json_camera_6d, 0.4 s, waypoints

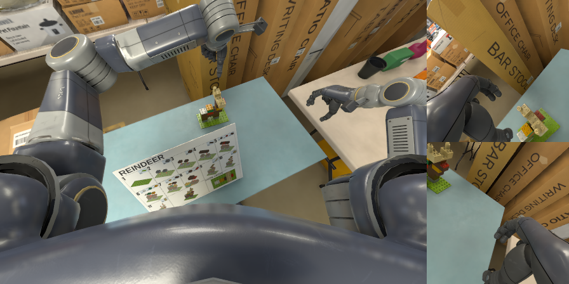R 398 -122 588, 0 41 91, -34 -86 38, 61, tips 15 8 124, 24 85 126, 6 84 125, -10 40 66, -21 39 59. L 16 -271 543, 0 41 91, 11 91 -40, 60, tips 15 -9 124, 23 -85 126, 6 -84 125, -10 -40 66, -22 -39 59. Base. Head 0 66. Camera 1507, 0 -40 -91
{"right": {"position": [0.398, -0.122, 0.588], "rotation": [-0.941, 0.309, -0.137, -0.338, -0.859, 0.384], "gripper": 0.061, "thumb": [0.015, 0.008, 0.124], "index": [0.024, 0.085, 0.126], "middle": [0.006, 0.084, 0.125], "ring": [-0.010, 0.040, 0.066], "little": [-0.021, 0.039, 0.059]}, "left": {"position": [0.016, -0.271, 0.543], "rotation": [0.994, -0.101, 0.040, 0.108, 0.909, -0.403], "gripper": 0.060, "thumb": [0.015, -0.009, 0.124], "index": [0.023, -0.085, 0.126], "middle": [0.006, -0.084, 0.125], "ring": [-0.010, -0.040, 0.066], "little": [-0.022, -0.039, 0.059]}, "base": [0.000, 0.000, 0.000], "head": [0.000, 1.152]}

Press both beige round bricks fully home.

{"done": true}
